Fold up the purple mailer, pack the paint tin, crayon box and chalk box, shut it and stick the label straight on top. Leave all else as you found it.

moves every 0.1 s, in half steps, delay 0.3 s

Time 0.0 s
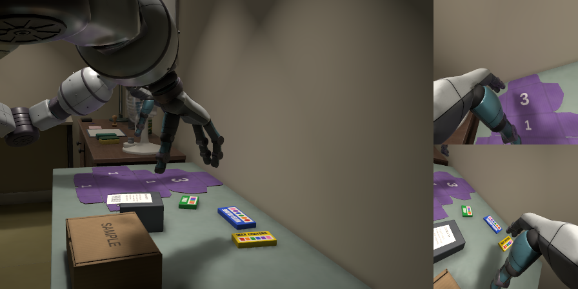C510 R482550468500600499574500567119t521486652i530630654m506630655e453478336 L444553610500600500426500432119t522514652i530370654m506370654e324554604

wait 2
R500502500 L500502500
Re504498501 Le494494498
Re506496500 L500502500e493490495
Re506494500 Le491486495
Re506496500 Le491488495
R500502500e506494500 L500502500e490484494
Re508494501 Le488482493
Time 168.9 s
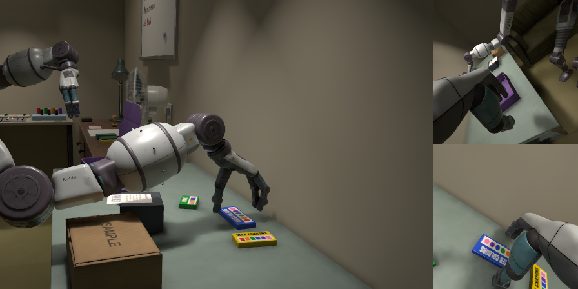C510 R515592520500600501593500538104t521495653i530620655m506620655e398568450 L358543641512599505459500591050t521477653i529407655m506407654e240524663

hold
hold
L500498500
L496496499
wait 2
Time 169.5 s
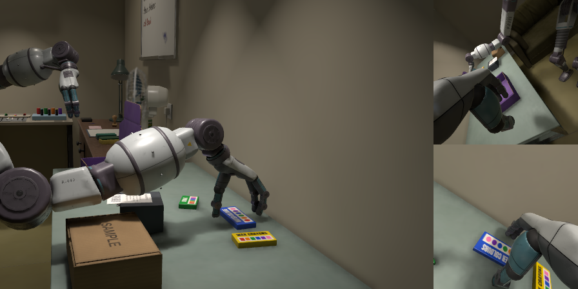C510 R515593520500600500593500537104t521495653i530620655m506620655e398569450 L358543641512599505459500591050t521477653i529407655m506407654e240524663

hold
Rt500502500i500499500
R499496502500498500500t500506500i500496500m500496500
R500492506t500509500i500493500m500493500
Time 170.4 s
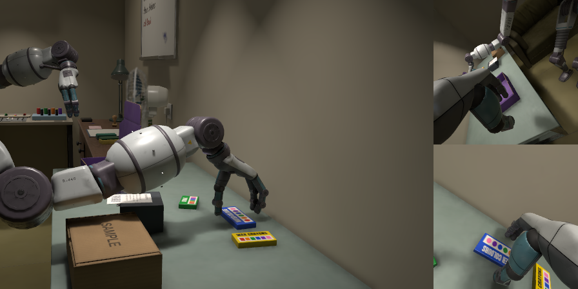C510 R515591521500600500593500538085t522506653i530611655m506612655e399568451 L357543641512599505459500591050t521477653i529407655m506407654e239524663

R500512500t500501500i500498500m500498500
R500512500t500504500i500497500
R500512500t500497500i500501500
R500510500i500501500
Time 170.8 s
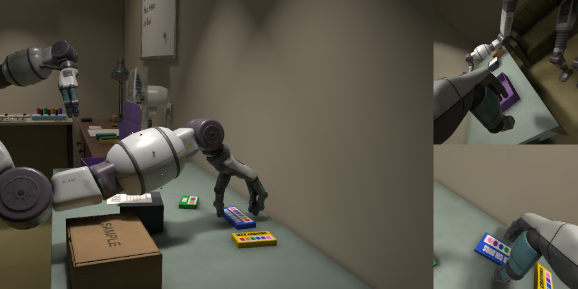C510 R515594521500600500593500538076t522511653i530607655m506609654e398569451 L357543641512599505459500591050t521477653i529407655m506407654e239524663

R500512500i500501500
R500512500t500499500
R500512500
R500500500
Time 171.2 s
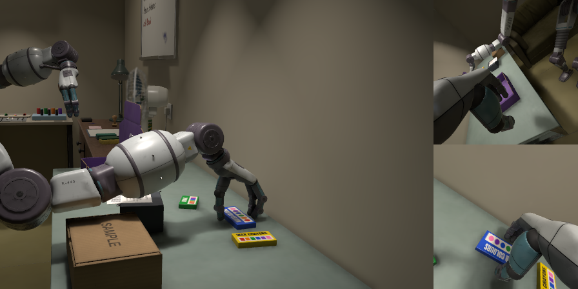C510 R515596521500600500593500538077t521510653i530607655m506607654e397570451 L357543641512599505459500591050t521477653i529407655m506407654e239524663

hold
hold
hold
hold
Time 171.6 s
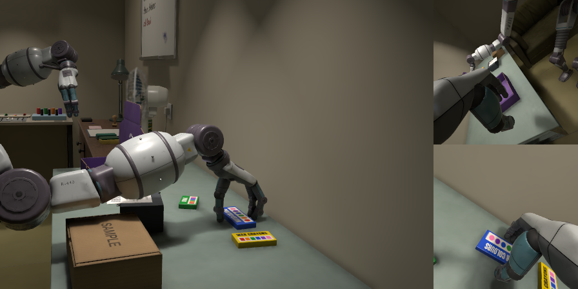C510 R515597521500600500593500538077t521509653i530607655m506607654e398570451 L357543641512599505459500591050t521477653i529407655m506407654e239524663

hold
R498500499t500504500i500497500m500497500
R498498499498500499500t500507500i500494500m500494500
Rt500510500i500491500m500490500
Rt500511500i500490500m500489500
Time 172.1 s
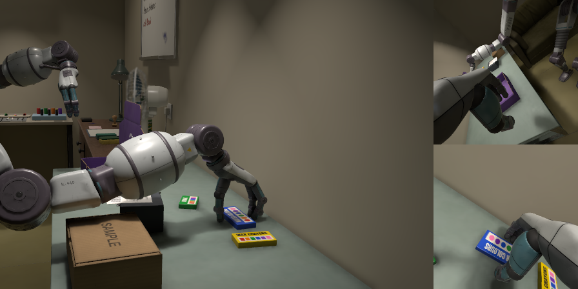C510 R515597521500600500593500538076t521510653i530607655m506607654e397570451 L357543641512599505459500591050t521477653i529407655m506407654e239524663

Rt500511500i500489500m500489500
Rt500509500i500489500m500490500
Rt500501500i500499500m500500499
Rt500509499i500496499m500499499
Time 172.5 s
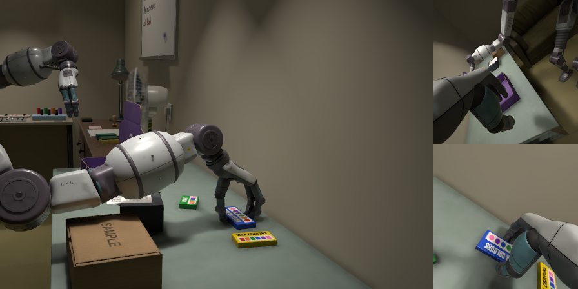C510 R515597521500600499593500538055t522520653i530596655m506595655e397570451 L357543641512599505459500591050t521477653i529407655m506407654e239524663

R500498500t501517497i500492498m500497498
R500478500t501518497i500490498m500495499
R500452500t501520497i500487498m500492499
R500422500t501519497m500491498
R500402500
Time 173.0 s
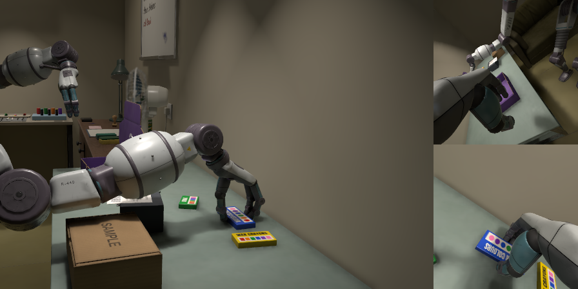C510 R515596521500600499593500538053t522521653i530595655m506595654e398569451 L357543641512599505459500591050t521477653i529407655m506407654e239524663

R500392500m500492498
R492398503
R464420510500504500500
R431442516500508500500
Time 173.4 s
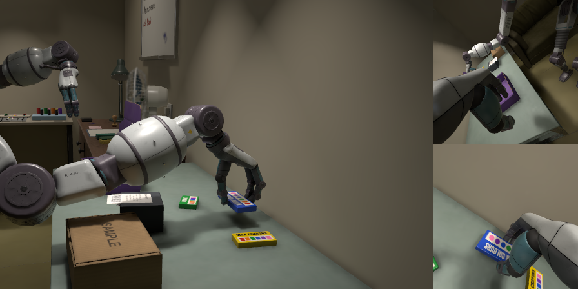C510 R515579521501600500593500538053t522521653i530594655m506594654e403564451 L357543641512599505459500591050t521477653i529407655m506407654e239524663

R408470520499510502500
R401486522499510502500
R398496525499510502500
R396496524501510503500
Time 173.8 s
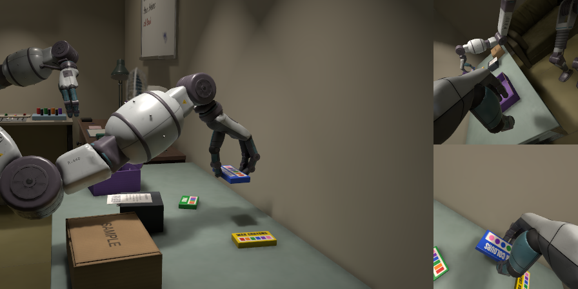C510 R505563523501600500594499534053t522521653i530594655m506594654e402565449 L357543641512599505459500591050t521477653i529407655m506407654e239524663

R396496524501510503500
R396496524499510502500
R396496526499512504500
R396496526499512504500
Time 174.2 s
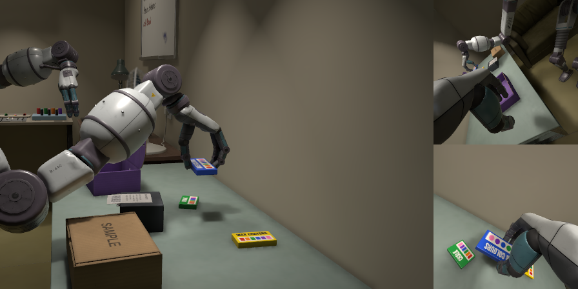C510 R483561527501600500596499526053t522521653i530594655m506594654e394572448 L357543641512599505459500591050t521477653i529407655m506407654e239524663

R396496526499510502500
R401496524499510502500
R422498519499508502500
R446498513499506504500
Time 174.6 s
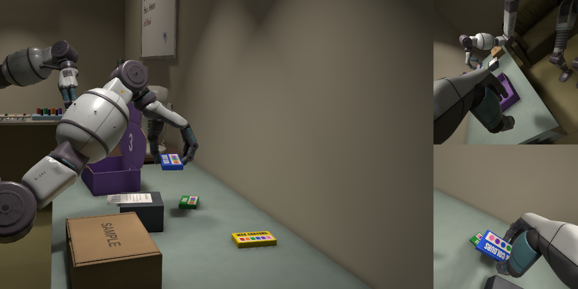C510 R461560532501600500598499518053t522521653i530594655m506594654e387578450 L357543641512599505459500591050t521477653i529407655m506407654e239524663

R457498511499504504500e500500504
R458496514499504502500e523478475
R456496513500504500500e557438430
R450496513500504500500e583400408
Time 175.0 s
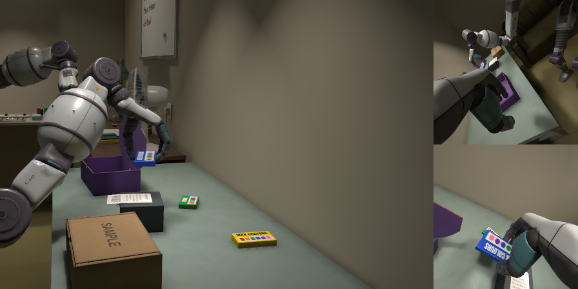C510 R446559536501600500599499513053t522521653i530594655m506594654e385581453 L357543641512599505459500591050t521477653i529407655m506407654e239524663

R444498512501506503500e586384417
R443496514500506504500e581382441
R446500524500506504500e573392473
R455504538501506503500e568404503
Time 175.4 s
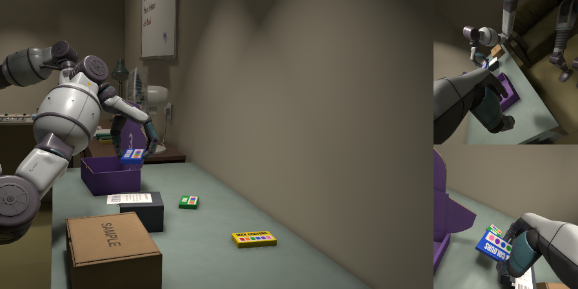C510 R435559538502600499600498509053t522521653i530594655m506594654e400563437 L357542641512599505459500591050t521477653i529407655m506407654e239524663

R460506549501506503500e565412525
R464506555500506504500e562418544
R471510564500506504500e555430564
R475512574501506503500e548440576
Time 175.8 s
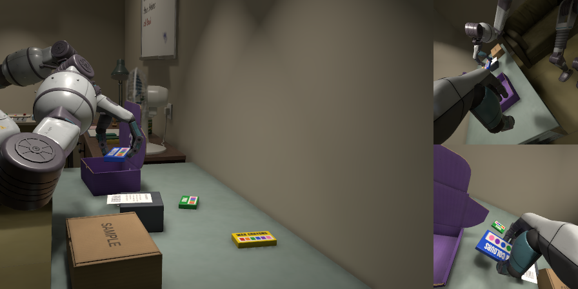C510 R425559544502600499600498504053t522521653i530594655m506594654e414542437 L357543641512599505459500591050t521477653i529407655m506407654e239524663

R476514585502506501500e542446591
R472516594501508503500e536450606
R470516600501508503500e526456615
R471516602502508501500e516462618
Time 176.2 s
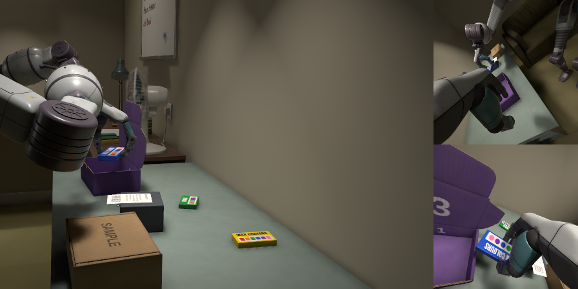C510 R418562558501600499600499499053t522521653i530594655m506594654e425529453 L357543641512599506459500591050t521477653i529407655m506407654e239524663

R469516602502508501500e510460618
R469516597502508501500e506450616
R474512584500506500500e502450600
R479510565500504500500e498458577
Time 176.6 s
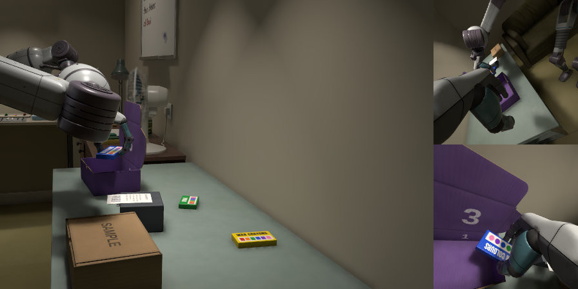C510 R412566579500600499600500493053t522521653i530594655m506594654e429520479 L357543641512599506459500591050t521477653i529407655m506407654e239524663

R487504538e498474544
R497500514e501490515
R500500500502500501500e501498498
hold
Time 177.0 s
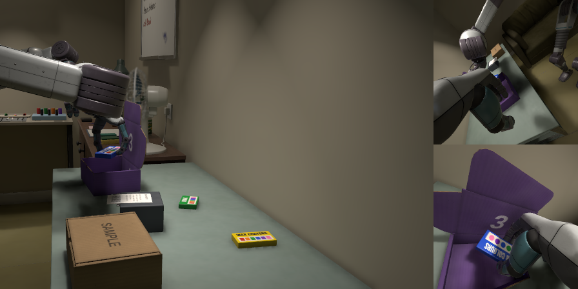C510 R407568596501600499599499489053t522521653i530594655m506594654e428511496 L357543641512599505459500591050t521477653i529407655m506407654e239524663

hold
R498516499502502501500e502498501
R494536498502506501500e502490505
R494564498e502482511
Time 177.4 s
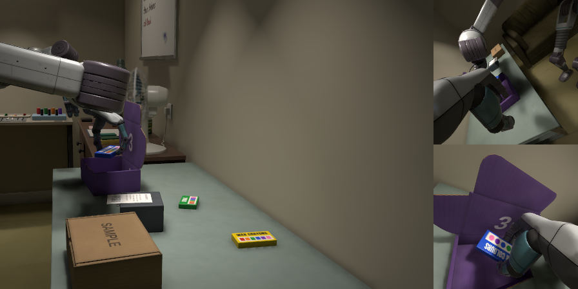C510 R407568596500600500599499488053t522521653i530594655m506594654e428511496 L357542641512599506459500591050t521477653i529407655m506407654e239524663

R497584501e498494512
R498586499e495518509
R498574499e492530503
R500554500e493526502
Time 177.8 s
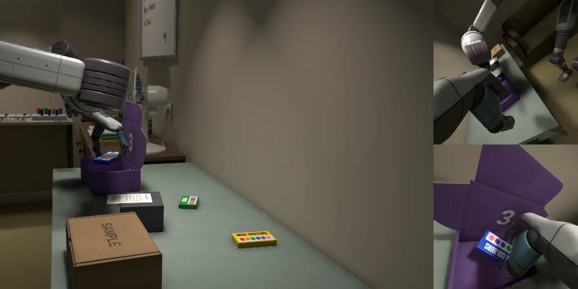C510 R406579596500600501599500486053t522521653i530594655m506594654e428509498 L357542641512599506459500591050t521477653i529407655m506407654e239524663

R500536500e496518500
R499522497
hold
R500500500
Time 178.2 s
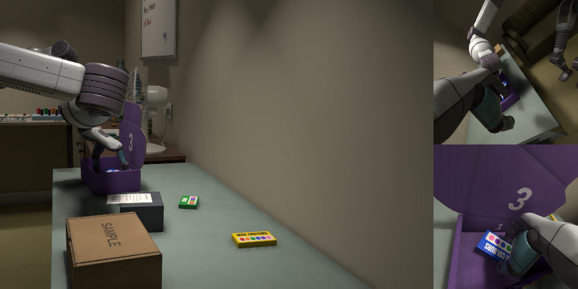C510 R406593596500600500599500486053t522521653i530594655m506594654e427514499 L357542641512599506459500591050t521477653i529407655m506407654e239524663

hold
Rt501518497i499489498m501493498
Rt500508499i500495499m500497499
R500496500t500499500i501500500m499500500
Ri500501500m500501500
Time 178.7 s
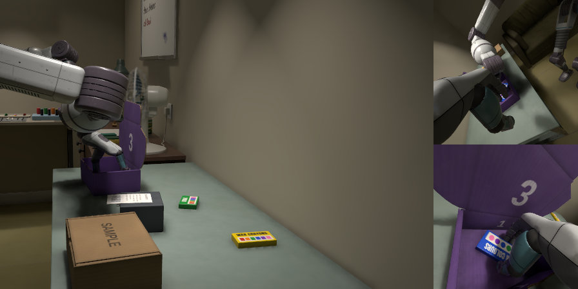C510 R406595596500600501599500486053t522521653i529594654m506594654e427515499 L357543641512599505459500591050t521477653i529407655m506407654e239524663

R500496500i500501500m500501500
R500486500t501500500i500501500m500501500
R502468501t500499500i500502500m500502500
R502444501t500495500i500505500m500506500e508470497
R500422500499500502500t500492500i500509500m500509500e510458497
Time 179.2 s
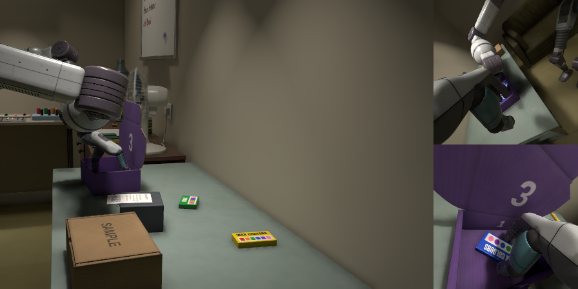C510 R405594596500600501599500486056t522519653i530596654m506596654e427515499 L357543641512599505459500591050t521477653i529407655m506407654e239524663

R500408500t500493500i500507500m500507500e514426503
R500404500e513390511
R499414502e509398510
R499434502e504424506
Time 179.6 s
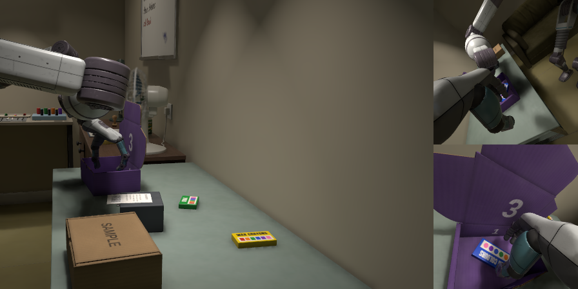C510 R406579596500600501599500486071t522513653i530604655m505604654e429505499 L357543641512599505459500591050t521477653i529407655m506407654e239524663

R498466499e500460506
R502482501e499480504
Re499494502
hold
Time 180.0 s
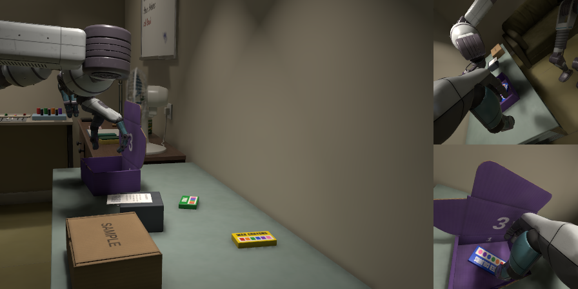C510 R406564596500600501599500486073t521511653i530604654m506605654e430488500 L357543641512599505459500591050t521477653i529407655m506407654e239524663

hold
R506500485500496500500t500497500i500503500m500503500
R514500463499488497500t500493500i500507500m500507500
R526502433499480497500t500490500i500510500m500510500
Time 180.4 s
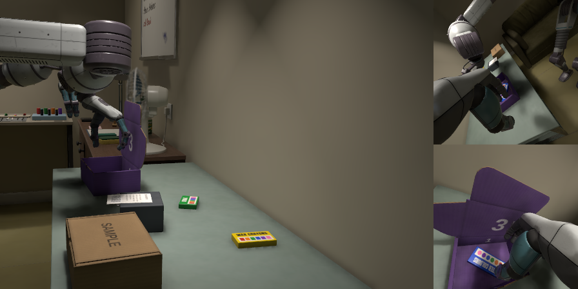C510 R406564596500600500599501486073t521511653i530604654m506605654e430487500 L357543641512599505459500591050t521477653i529407655m506407654e239524663

R534502412499472497500t500489500i500511500m500511500e516484386
R539504399497468497500t500490500i500509500m500509500e511482367
R540502397497468497500t500494500e504484358
R539502399497468497500e494486354
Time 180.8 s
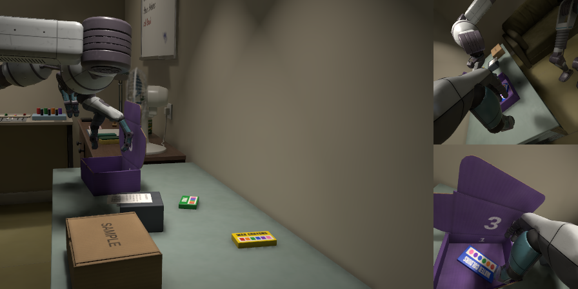C510 R411565584501600499600499500092t521502653i530614655m505614655e433486484 L357543641512599505459500591050t521477653i529407655m506407654e239524663

R539506399497468497500e484496348
R548500405500468496500e472494345
R554504405497468497500
R566504414497468497500
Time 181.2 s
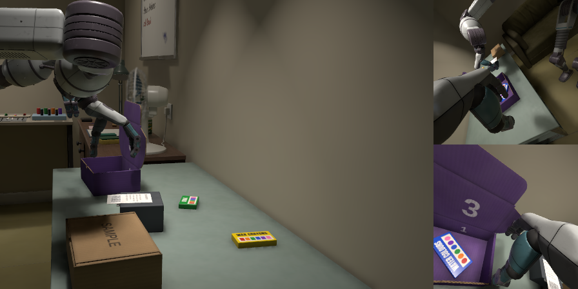C510 R420565562505600497597496524104t521496653i530620655m505620655e433483452 L357542641512599505459500591050t521477653i529407655m506407654e239524663

R578502425497468497500
R586504433497468497500e447506387
R589502438500468496500e447504404
R590502439500470496500e450504414
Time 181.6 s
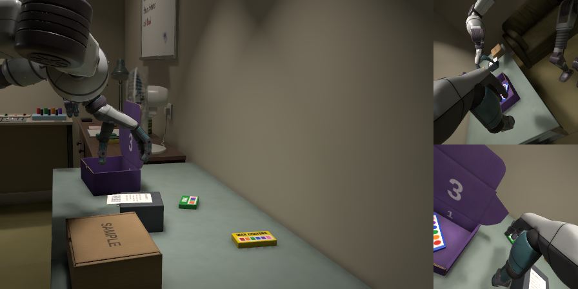C510 R434566544508600496588495547104t521496653i530620655m505620655e423484422 L357542641512599505459500591050t521477653i529407655m506407654e239524663

R591504437498470495500e454504426
R590504439498468495500
R590502439500468496500
R590502439499470497500
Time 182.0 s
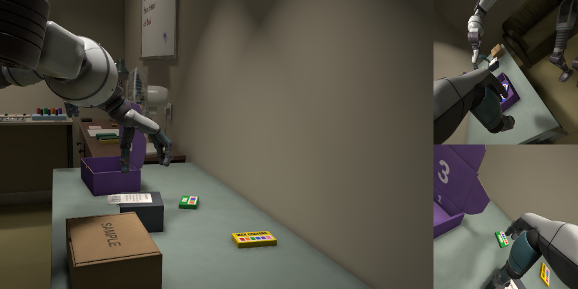C510 R453567530512599496574494567104t521496653i530620655m505620655e413485403 L357543641512599505459500591050t521477653i529407655m506407654e239524663

R591502437497470497500
R590502439498468495500
R588504440498470495500
R587504442496470494500
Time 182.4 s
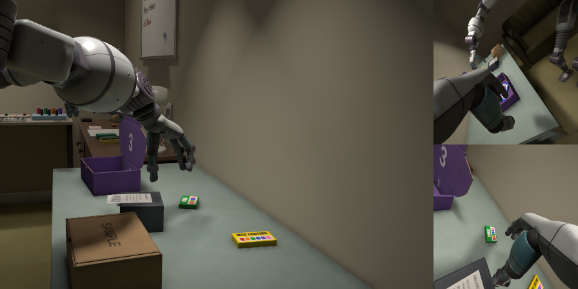C510 R472567518514599498556494583104t521496653i530620655m505620654e407486395 L357543641512599505459500591050t521477653i529407655m506407654e239524663

R585504441496470494500
R585502441496470494500
R585504441495470496500e524492526
R587504442495470496500
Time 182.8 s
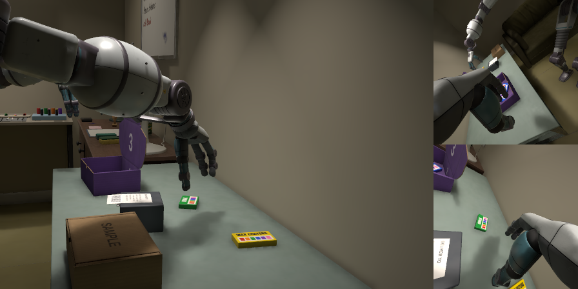C510 R491568505518598500535494593104t521496653i530620655m505620654e407487394 L357543641512599505459500591050t521477653i529407655m506407654e239524663

R587504442495468496500
R583516442495466496500
R579528447498466495500
R562550457496466494500
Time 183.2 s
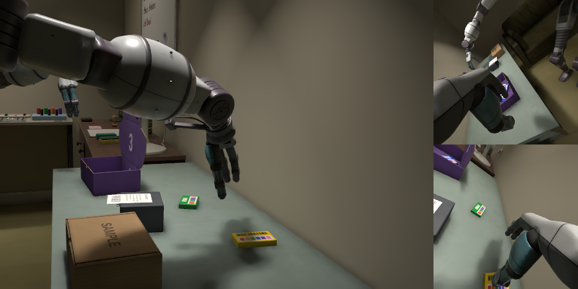C510 R510569492520598502513496599104t521496653i530620655m505620654e412486402 L357543641512599506459500591050t521477653i529407655m506407654e239524663

R536578473493466495500e537530570
R515588489493470495500e533534564
R505576498495476496500e520538548
R500550500497484497500e512532530
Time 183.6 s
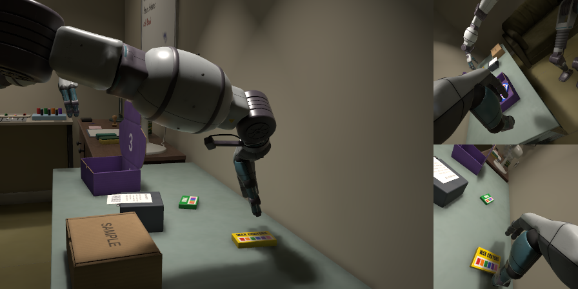C510 R523579484522597506486497599104t521496653i530620655m505620654e421491416 L357543641512599506459500591050t521477653i529407655m506407654e239524663

R498524499e506516513
Re500504500
hold
hold
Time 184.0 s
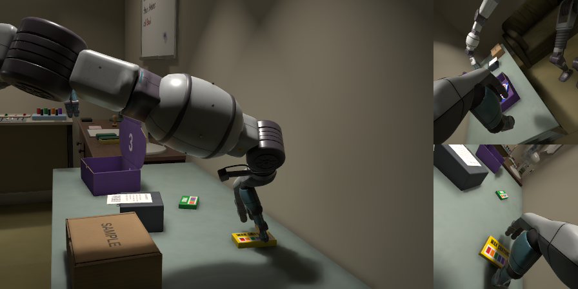C510 R524591484523597507474499596104t521496653i530620655m505620654e424498423 L357543641512599505459500591050t521477653i529407655m506407654e239524663

R501502498t500503500i500497500m500497500
R502504494t500506500i500493500m500493500
R502504494498502499500t500509500i500490500m500490500
R501508498t500510500i500490500m500490500e499512497
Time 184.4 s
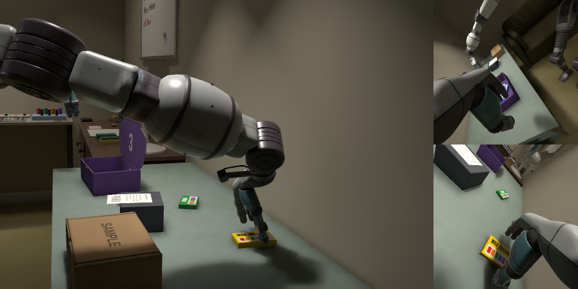C510 R523591483523597507474500597103t521496653i530619655m505619654e423498423 L357543641512599505459500591050t521477653i529407655m506407654e239524663

R500510500500500500500t500504500i500495500m500495500
R501514498t500504500i500497500m500497500
R502510501t500501500
R500512500t500507500i500495500m500497500
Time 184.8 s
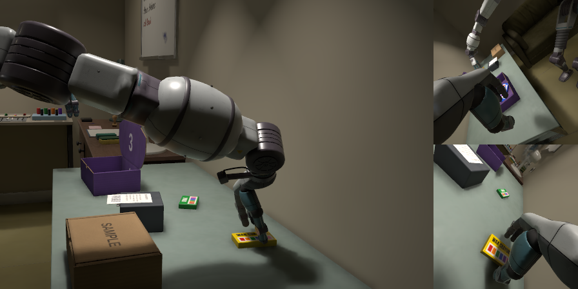C510 R524592483523597506475500597081t522506653i530608655m506608655e423500423 L357543641512599505459500591050t521477653i529407655m506407654e239524663

R500512500t500501500i500499500m500499500
R498512499t500503500i500498500m500498500
R499512502t500499500i500502500m500501500
R500512500
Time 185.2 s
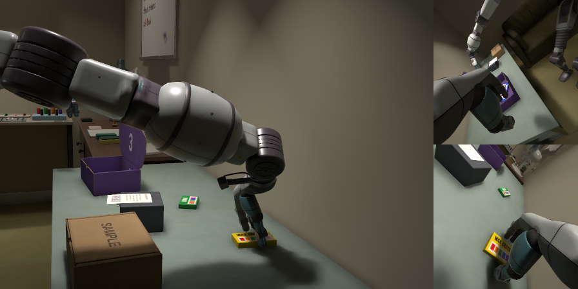C510 R524595483523597506475500597075t522511653i530605655m506606655e424501424 L357543641512599505459500591050t521477653i529407655m506407654e239524663

R500512500m500501500
R500500500
hold
hold
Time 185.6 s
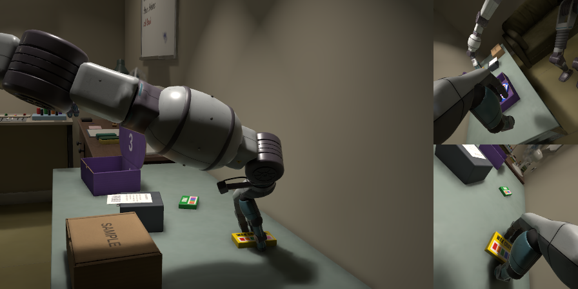C510 R524597483523597507475500597076t522510653i530606655m506607655e424502425 L357542641512599505459500591050t521477653i529407655m506407654e239524663

hold
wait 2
R501500498m500499500
R501498498t500503500i500496500m500496500
Rt500507500i500492500m500492500
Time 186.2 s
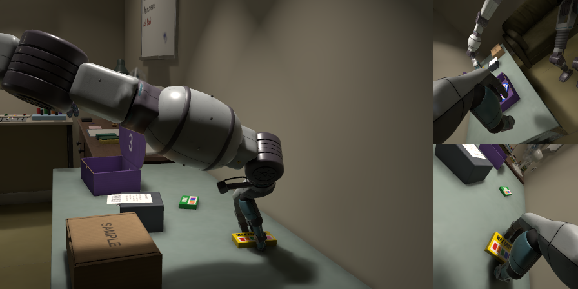C510 R524597483523597506475500597076t522510653i530607655m506607655e424502425 L357543641512599505459500591050t521477653i529407655m506407654e239524663

Rt500510500i500489500m500490500
Rt499511500i500489500m500489500
Rt499510500i500489500m500489500
Rt500504500i500495500m500495500
